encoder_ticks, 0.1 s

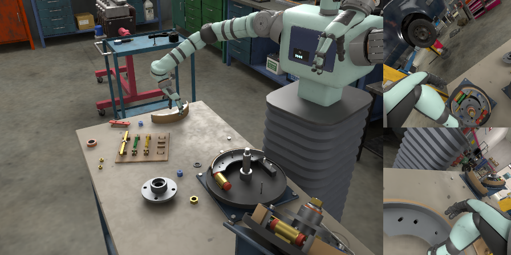R joints 15 76 -39 64 152 -89 -92, 312 -518 46, 0 0 -100, 2 100 0, 68, tips 12 -1 104, 20 79 105, 5 79 105. L joints 101 86 -60 108 126 -107 81, 444 278 528, 0 1 -100, -100 0 0, 81, tips 13 10 103, 18 -89 104, 3 -90 105. Torso joints 365. Base. Camera 1151 668 814, -53 -68 -51, -77 63 -3
2218,2908,1606,2778,3773,1035,1004,68,12,-1,104,20,79,105,5,79,105,3195,3025,1371,3273,3483,829,2971,81,13,10,103,18,-89,104,3,-90,105,365,0,0,2048

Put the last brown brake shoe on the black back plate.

2226,2876,1602,2740,3756,1033,988,68,12,-1,104,20,80,105,5,80,105,3195,3025,1371,3274,3483,829,2970,81,13,10,103,18,-89,104,3,-90,105,365,0,0,2048
